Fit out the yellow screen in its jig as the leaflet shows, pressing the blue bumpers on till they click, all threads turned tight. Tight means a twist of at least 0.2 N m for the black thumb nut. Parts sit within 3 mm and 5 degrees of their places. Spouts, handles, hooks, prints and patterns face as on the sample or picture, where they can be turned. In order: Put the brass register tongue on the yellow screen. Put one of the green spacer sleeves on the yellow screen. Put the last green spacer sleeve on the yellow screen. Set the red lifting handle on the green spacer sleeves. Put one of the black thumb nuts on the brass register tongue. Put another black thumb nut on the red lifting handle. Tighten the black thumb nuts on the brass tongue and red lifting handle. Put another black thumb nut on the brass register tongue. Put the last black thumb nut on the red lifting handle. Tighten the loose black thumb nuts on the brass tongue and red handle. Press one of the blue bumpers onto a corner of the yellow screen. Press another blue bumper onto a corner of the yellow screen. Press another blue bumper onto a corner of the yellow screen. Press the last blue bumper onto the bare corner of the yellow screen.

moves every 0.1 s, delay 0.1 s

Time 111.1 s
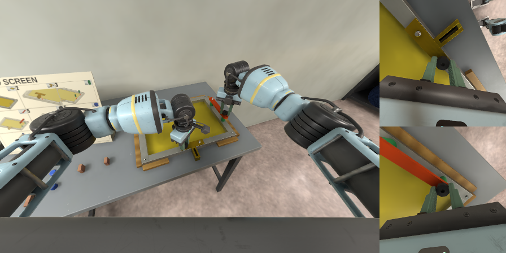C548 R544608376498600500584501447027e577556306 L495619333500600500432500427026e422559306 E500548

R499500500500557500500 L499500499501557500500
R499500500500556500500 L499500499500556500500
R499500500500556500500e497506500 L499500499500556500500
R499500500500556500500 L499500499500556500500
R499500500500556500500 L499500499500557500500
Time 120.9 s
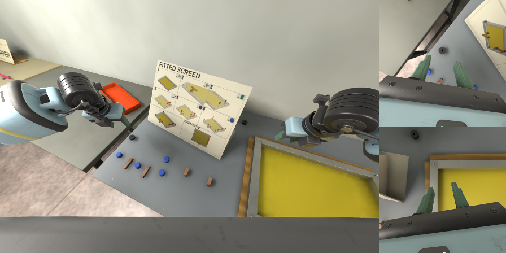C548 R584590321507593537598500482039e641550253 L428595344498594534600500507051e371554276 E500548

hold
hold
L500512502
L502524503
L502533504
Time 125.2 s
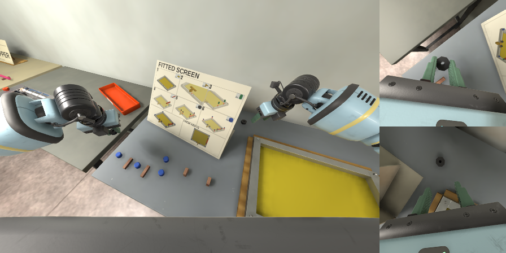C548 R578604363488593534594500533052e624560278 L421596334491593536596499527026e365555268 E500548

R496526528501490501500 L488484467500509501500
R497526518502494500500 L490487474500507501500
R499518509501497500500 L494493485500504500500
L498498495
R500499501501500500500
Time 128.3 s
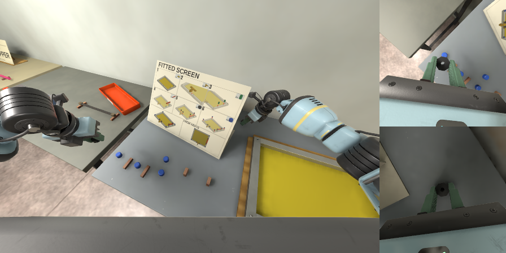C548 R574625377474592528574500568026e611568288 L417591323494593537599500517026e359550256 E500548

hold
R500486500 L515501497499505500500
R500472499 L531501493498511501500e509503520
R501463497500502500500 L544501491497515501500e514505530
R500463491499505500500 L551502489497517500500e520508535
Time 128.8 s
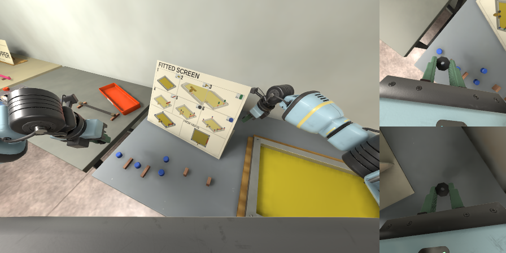C548 R574615376474592528574500567026e613564287 L428591320498594535600501503026e363551264 E500548

R499466483499510500500 L554503488497518500500e525510538
R499471475499514499500 L554502489498518500500e528508538
R500480470498516499500 L554503489498518500500
R499483469498517500500 L553503489498518500500
R499486469498517500500 L553503488498519500500
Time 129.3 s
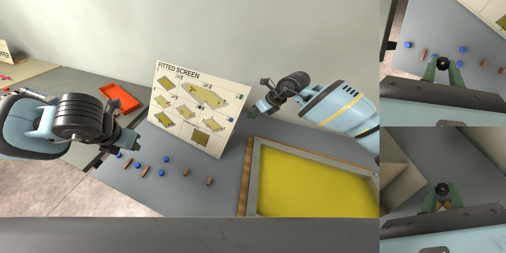C548 R574601362483593531589501546026e623559280 L457592314508595530595501470026e378556284 E500548

R499488469499517499500 L554503488499519499500
R499490469499517499500 L554502489500518499500e541504529
R499490469500517500500 L554502489500518499500e542502527
R499491469500518500500 L554502489500519499500
R499492469500518500500 L553503489500518499500
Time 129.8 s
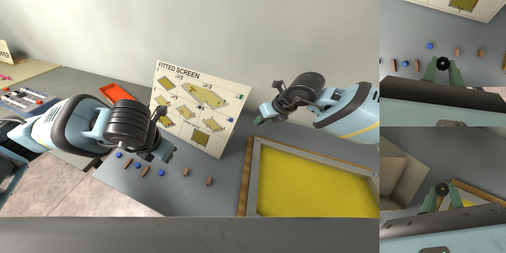C548 R573595345495594534599500515026e630557272 L487594307518595524579500439026e401559299 E500548

R499490469501517500500 L552502489501518498500
R499491468501517500500e508493490 L550502489502517498500
R499492470502516500500 L543502491502515498500
R499492474502515500500 L534502493501512498500
R500496484501509500500 L519501496
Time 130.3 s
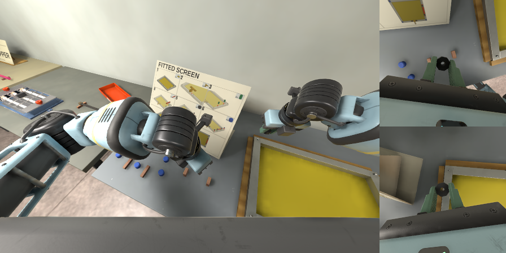C548 R573591329506593537599500485026e633554267 L511595302527594520558500419026e422561306 E500548

L506500499500502499500
R499500500
hold
hold
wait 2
L500500499
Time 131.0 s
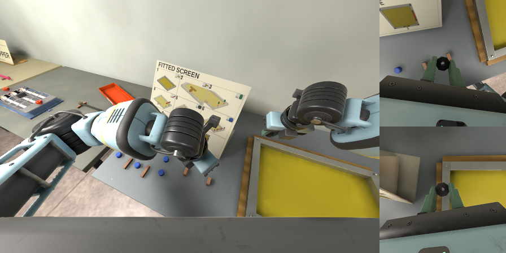C548 R573591328507593537598500482026e634554267 L513595302528594519557500418026e423561306 E500548

hold
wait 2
B499499497
B498496489
B497491477
B496487465
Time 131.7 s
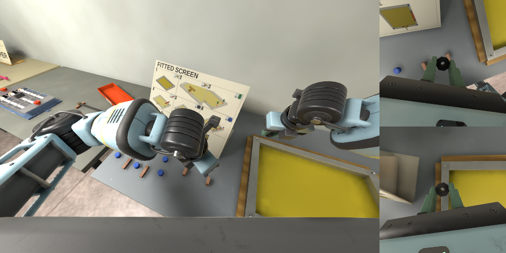C548 R573590328507593537598499482026e635554265 L513595302529594519557500418026e426561306 E500548

B494483454
B492479445
B491476437
B490474430
B490473426
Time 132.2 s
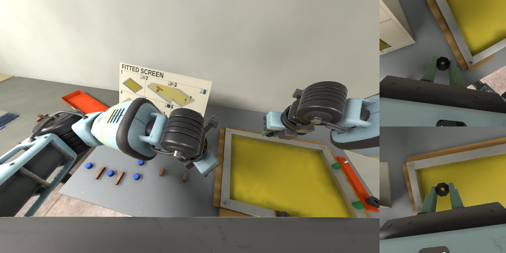C548 R573590328507593537598500482026e637554262 L513595302528594519557500418026e428561307 E500548

B489472423
B489472422
B489473424
B489473427
B490475432
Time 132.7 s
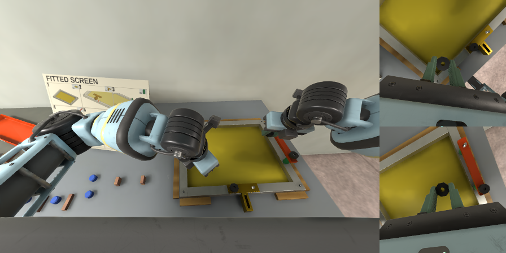C548 R573591328507593537598500483026e636554263 L513595302528594519557500418026e427561307 E500548

B491478438
B493481446
B494484456
L499500501 B496488467
B498492479
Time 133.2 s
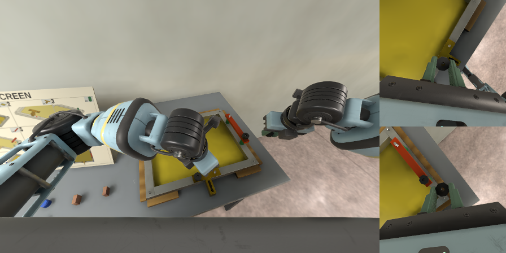C548 R573591328507593537598500483026e634554265 L513595302528594519557500418026e424561306 E500548

B499496491
hold
hold
hold
hold
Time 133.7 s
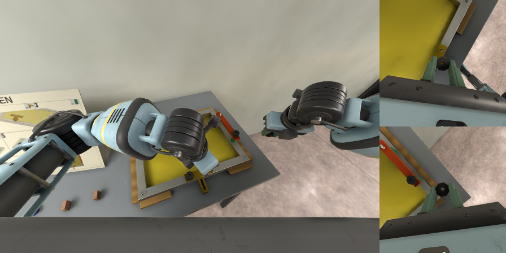C548 R573590328507593537598500482026e634554267 L513595302528594519557500418026e423561306 E500548

hold
R492501510500498500500 L500515500
R483502522500495500500 L501530501
R476504531499493500500 L500536502
R472504535500492500500 L500532502
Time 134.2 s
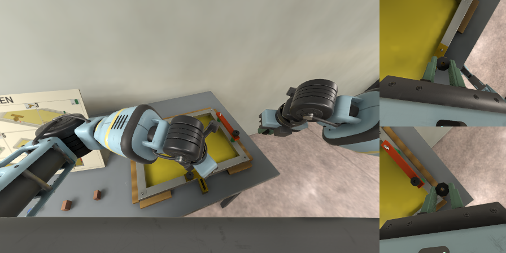C548 R568591334505593537599500487026e628556275 L513603302528594519557500418026e422567304 E500548

R470505537500491500500 L500520500
R470504538500491500500
R470504539501491500500
R470506538501492501500
R472508536501492500500
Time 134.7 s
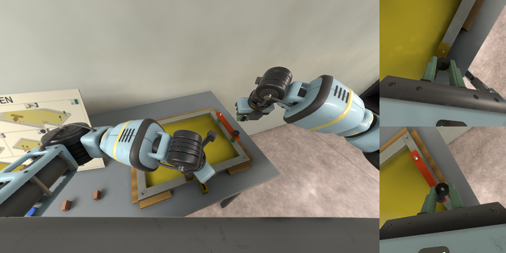C548 R552593354499593537600500504026e612559290 L513610302528594519557500418026e422570303 E500548

R473509534501492500500
R478512528501493500500
R485514520501495500500
R493510510
R498504503
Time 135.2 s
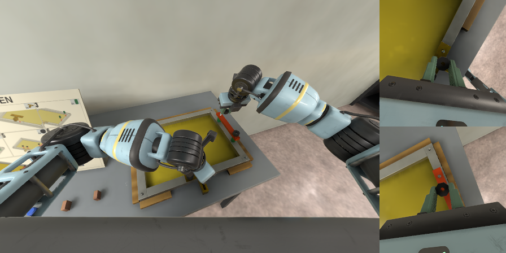C548 R541599369494593537599500515026e600561297 L513610302528594519557500418026e422570303 E500548

R500500500
hold
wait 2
R500500501
L499500501
hold
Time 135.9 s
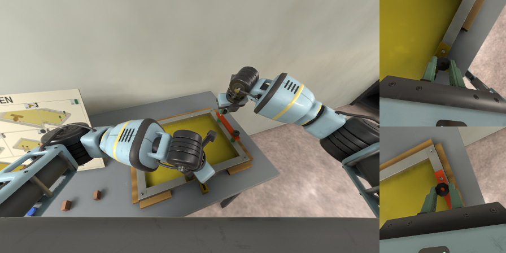C548 R540600369494593537599500515026e600561297 L513610302528594519557500418026e422570303 E500548

R499499500
hold
hold
R498504507499500501500 L507504504
R497507514 L513508508
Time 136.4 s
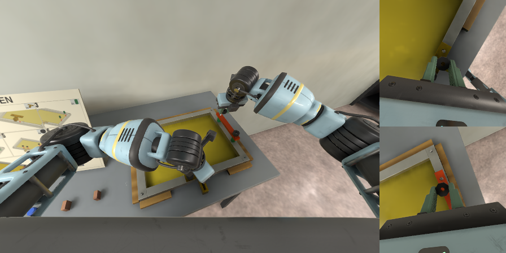C548 R540600371494593537599501515026e599561298 L514611303528594519557500418026e422570303 E500548

R497509514 L513510509500499500500
R498508510 L509509507
R499505505 L504505503
hold
R500500500 L501500500
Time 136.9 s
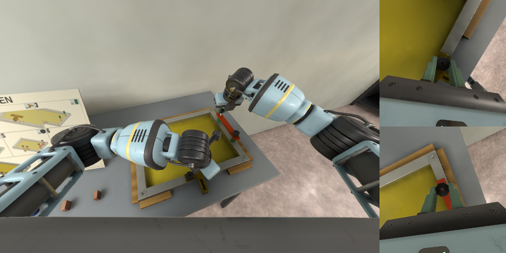C548 R539603375493593537599501515026e595562299 L518614306528594520557500418026e426572303 E500548

R500500500500499500500
L500500500
R500500500
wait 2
R500501500
R500502500 L500502500
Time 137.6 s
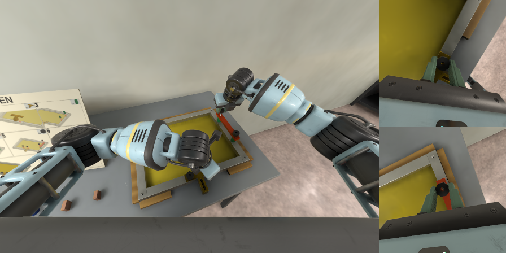C548 R539603375493593537599501516026e595562299 L518614306528594520557500418026e426572303 E500548

R500503500 L500503500
R500505500 L500505500
R500506500 L500506500
R500506500 L500506500
R500505500 L500507500
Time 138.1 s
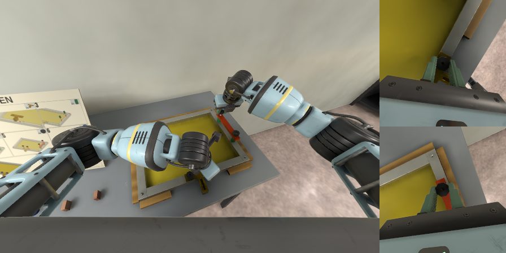C548 R539606375493593537599501516026e595563299 L518617306528594520557500418026e426573303 E500548

R500506500 L500507500
R500506500 L500506500
R500506500 L500507500
R500500500 L500500500
hold
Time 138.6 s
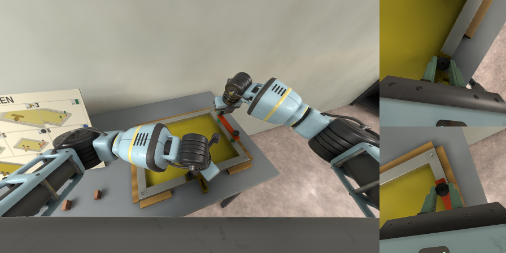C548 R539607375493593537599501516026e595563299 L518618306528594519557500418026e426574302 E500548

hold
hold
hold
hold
R499500500500500500512 L500500500501500500512
hold
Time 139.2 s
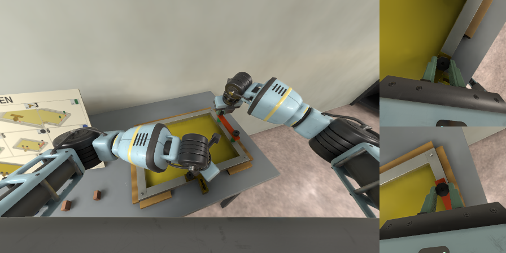C548 R539607375493593537599501516035e595563299 L518618306528594520557500418026e426574302 E500548

hold
hold
R500500500499500500500 L500500500499500501500
R500501500493500499500 L499500500496500505500
R500501500487500498500 L499501501493500510500
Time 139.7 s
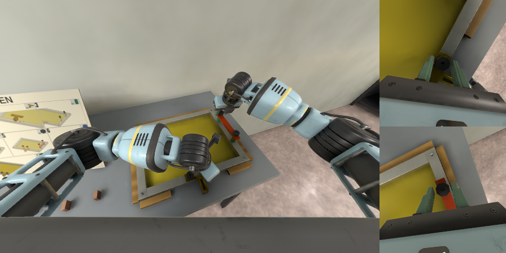C548 R539607375494594533599501516038e593563300 L518618306525595518557500418038e427573303 E500548

R500500500484500498500 L499501500492500513500
R500501500483500497500 L500501500491500513500
R500500499483500497500 L500500500491499513500
R500500499485496497500 L499500499491496512500
R500500499491478498500 L499500499494478506500
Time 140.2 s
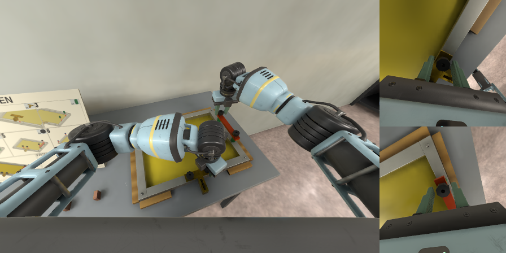C548 R539608375498600503598501518038e577557306 L517618306502600502559500419038e439569305 E500548

R500500500497459499500 L500500500498459502500
R501500500500449499500 L500500500500449500500
R501500500501447500500 L500500500501447500500
R501500500500447500500 L500500500501447500500
R500500500500447500500 L501500500500447500500
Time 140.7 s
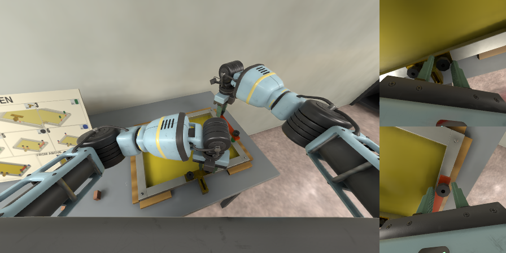C548 R539608375499600500549501587038e575555306 L517618306500600501600500495038e441574302 E500548

R500500500500447500500 L500500500500447499500e500501499
R500501500500447500500 L500501500500451499500
R500500500500448500500 L500500500500470500500
R500501500500448500500 L500501499500489500500
R500499500500447500500
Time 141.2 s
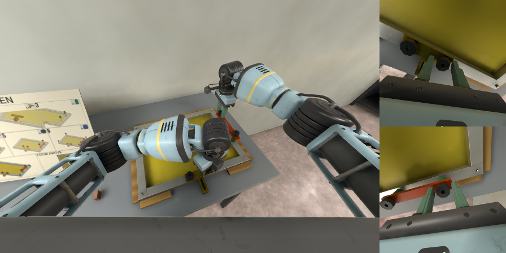C548 R539608375499600500455499589038e575553306 L517618306500600501582499558038e441576302 E500548

R500499500500447500500
R500500500500447500500
R500500501500447500500
R500500501500447500500
R500500500500451500500
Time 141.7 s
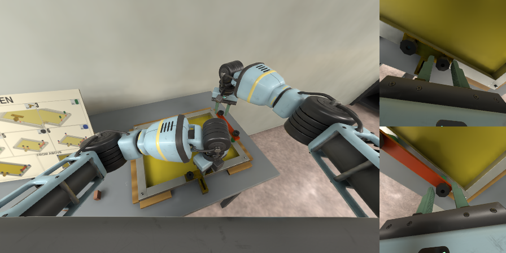C548 R539608375498600500401498511038e575552307 L517618306501600501582499558038e441577302 E500548

R500501499500469500500
hold
R500500500
hold
R500500500500500500485 L500500500500500500485
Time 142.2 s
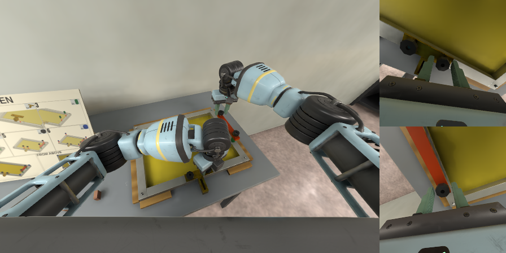C548 R539608375498600500401498484038e576552307 L517618306501600501582499558038e441577302 E500548

hold
hold
R500500500500500500494 L500500500500500500494
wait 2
R500500500500504500500 L500500500500504500500e500494503
R500500500500523500500 L500500500500523500500e498481509
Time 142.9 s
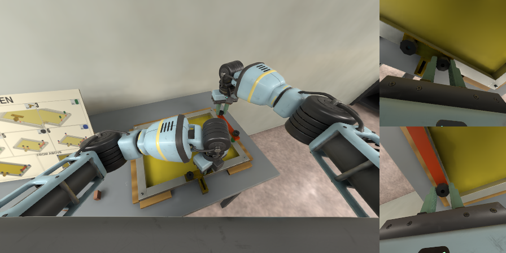C548 R539608375498600500401498486027e576552307 L517618306501600501583499556026e441576302 E500548

R500500500500544500500 L500500500500544501500
R500500500500554500500 L500500500500554501500
R500500500500557500500 L500500500500556501500
R500500500500556500500 L500500500500556501500
R500500500500556500500 L500500500500556501500
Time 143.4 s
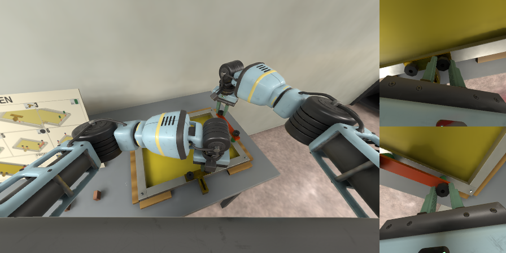C548 R539607375499600500430499572027e576553306 L518618305501600500594499466026e440567305 E500548

R500500500500556500500 L499500500500556501500
R500500500500557500500 L499500500500557501500
R500500500500556500500 L499500500501556501500
R500500500500557500500 L499500500501556501500
R500500500500557500500e498505499 L499500500501557501500
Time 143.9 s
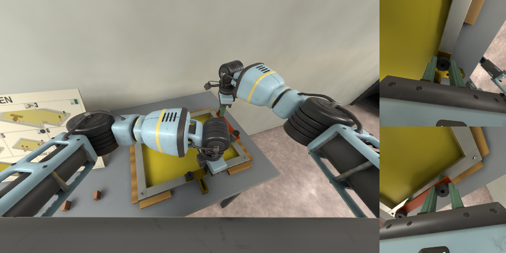C548 R539607375499600500527500596027e575553306 L518618305501600500519500402026e440561307 E500548

R500500500500554500500 L499500500501554501500
R500500500500541500500 L499499501501541501500
R500500500500527500500 L499499501501527501500
R500500500500520500500 L499499501501520501500
R500500500500519500500 L499499501501519500500
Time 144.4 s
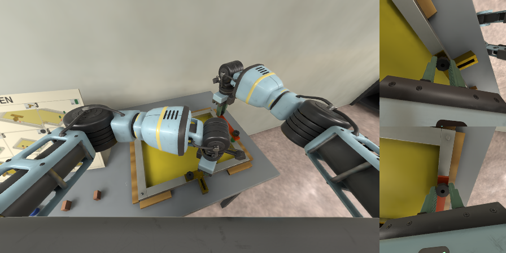C548 R539608375499600500582501557027e575555306 L518618305501600500451500413026e440558307 E500548

R500500500500518500500 L499499501501518500500
R500500500500521500500 L499499501501521501500
R500500500500534500500 L499499501501534500500
R500500500500548500500 L499499501501548500500
R500500500500554500500 L500499501501554500500
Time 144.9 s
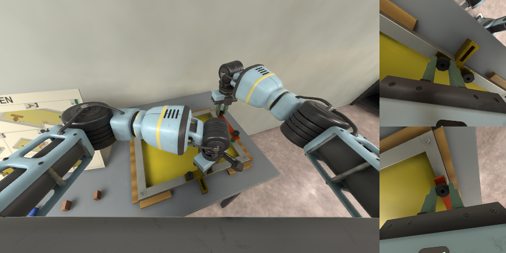C548 R539608375499600500600501504027e574556306 L517618305500600500412500453026e440556308 E500548

R500500500500553500500 L500499501501553500500
R500500500500541500500 L500499501501541500500
R500500500500528500500 L500499501501527500500
R500500500500520500500 L500499501501520500500
R500500500500518500500 L500499501501519500500
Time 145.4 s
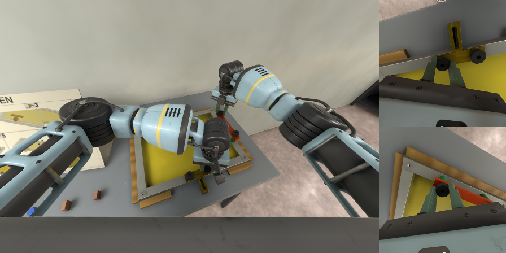C548 R539608375499600500580501440027e574557306 L517618305500600500402500519026e441554308 E500548

R500500500500518500500 L500499501501519500500
R500500500500521500500 L500499501501521500500
R500500500500534500500 L500499501501533500500
R500500499500548500500 L500499501500548500500
R500500499500555500500 L500499501500554500500
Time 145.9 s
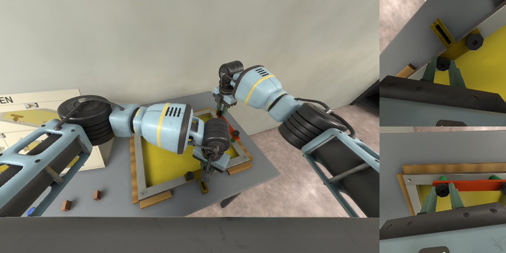C548 R539608375498600500535501406027e574557306 L517618305500600500427500569026e441552308 E500548

R499500499500554500500 L500499501500552500500
R499500499500541500500 L500499501500533500500
R499500499500527500500
R499500499500520500500 L500499501500502500500
R499499499500518500500
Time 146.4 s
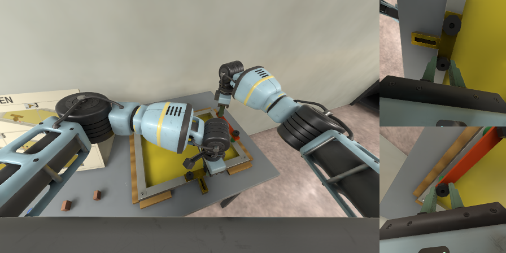C548 R539608375498600500467500406027e574559306 L517619305500600500470500595026e441551308 E500548

R499499499500518500500e498504499
R499499499500517500500
R499499499500511500500
hold
hold
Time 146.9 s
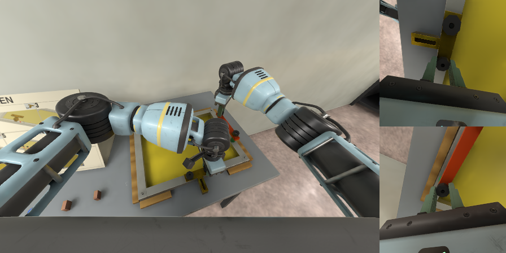C548 R539608375498600500446499416027e573560306 L517619306500600500470500595026e441551309 E500548

R499499499500499500512 L500499500500499500512
hold
hold
L500500500500500500500
R501501500500496500500 L501500500500496500500
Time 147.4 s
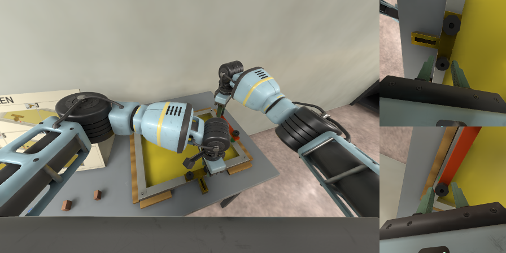C548 R538608375498600500446499416039e573560306 L517618306500600500470500595038e441551309 E500548

R501501500500477500500 L501500500500477500500
R500500500500456500500 L500500500500456500500
R500499501500446500500 L500500500500446499500
R500499501500444500500 L500500500500443499500
R500500500500443500500 L500500500500443500500
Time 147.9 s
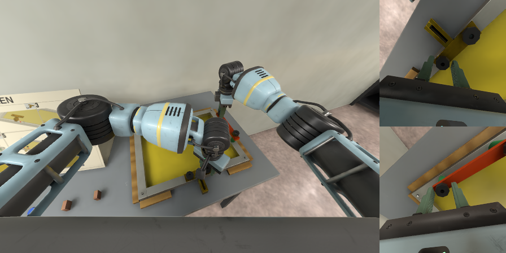C548 R539608375498600500518500402039e573558306 L518618306501600500413501549038e441553308 E500548

R500500500500444500500 L500500500500444500500
R500500500500443500500 L500500499500444500500
R500499500500443500500 L499500500500444500500
R500499500501444500500 L500500500500444500500
R500500500500444500500 L500500500501443500500
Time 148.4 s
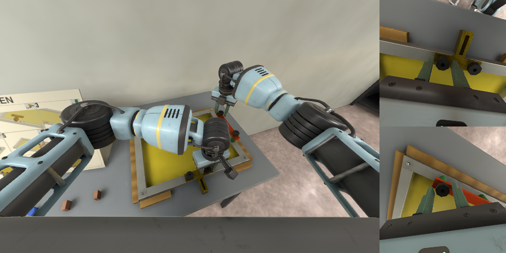C548 R539608375499600500594501467039e575556306 L517618306500600500414500449038e440556308 E500548

R500500500500444500500 L500501500500444500500
R500500500500444500500 L500500500500444500500e499504500
R500500500500444500500 L500500500500444500500
R501500501500444500500 L500500500501444500500
R500499501500444500500 L500500500501444500500
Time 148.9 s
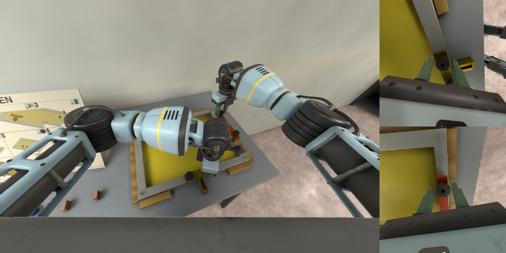C548 R539607375499600500576501565039e575555306 L517618306500600500501500400038e440559307 E500548

R500500500500444500500 L500500500500444499500
R500500500500443500500 L500500500500443499500
R500500500500444500500 L500500500500444500500
R500500500500444500500 L501500500500444500500
R501500500500444500500 L500500500500444500500
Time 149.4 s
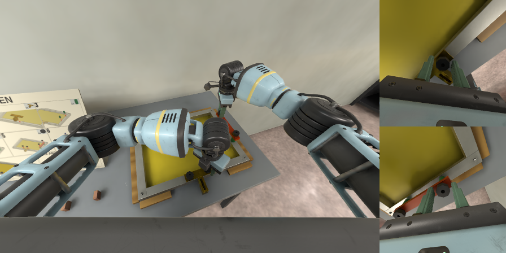C548 R539608375499600501482499598039e576553306 L517618306500600500587500451038e440565306 E500548

R500499500500444500500 L500500500500444500500
R500499500500444500500 L500500500500444500500
R500500500500444500500 L501500500500444500500
R500501500500444500500 L500500500500444500500
R500500500500444499500 L500500500501444500500
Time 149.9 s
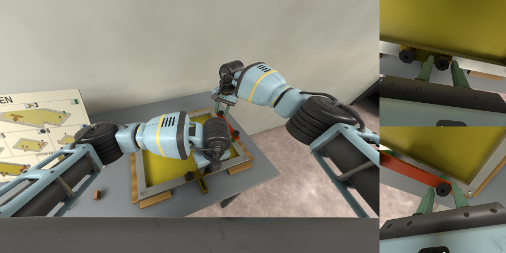C548 R539608375498600501406498533039e576552306 L517618306500600500586500551038e440571304 E500548

R500500500500448499500 L500500500500448500500
R499500500500467500500 L500500499500467500500
L500500500
hold
hold
